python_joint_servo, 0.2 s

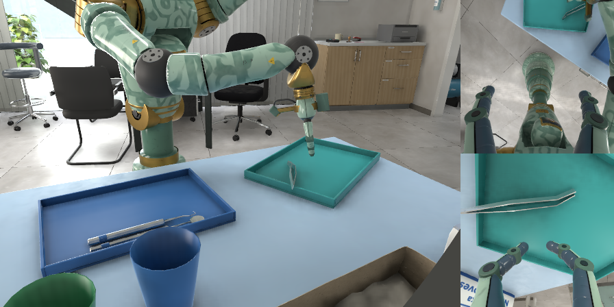R joints 69 17 -59 68 51 -91 -75, 526 -74 959, 23 2 -97, -42 90 -8, 18, tips 0 -14 97, 0 14 97. L joints 128 26 -87 94 -56 104 -16, 336 39 1241, 0 0 -100, 0 -100 0, 83, tips 0 50 96, 0 -49 97. Torso joints 425. Camera 755 -636 1185, -55 74 -37, 80 60 1
right.servo_j([1.206, 0.294, -1.034, 1.187, 0.896, -1.580, -1.302])
right.gripper.move(0.018)
right.move_thumb(0.000, -0.014, 0.097)
right.move_index(0.000, 0.014, 0.097)
left.servo_j([2.236, 0.450, -1.521, 1.649, -0.986, 1.823, -0.281])
left.gripper.move(0.083)
left.move_thumb(0.000, 0.050, 0.096)
left.move_index(0.000, -0.049, 0.097)
torso.move(0.425)

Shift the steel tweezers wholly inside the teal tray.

right.servo_j([1.197, 0.291, -1.018, 1.195, 0.864, -1.610, -1.148])
right.move_thumb(0.000, -0.015, 0.097)
right.move_index(0.000, 0.015, 0.097)
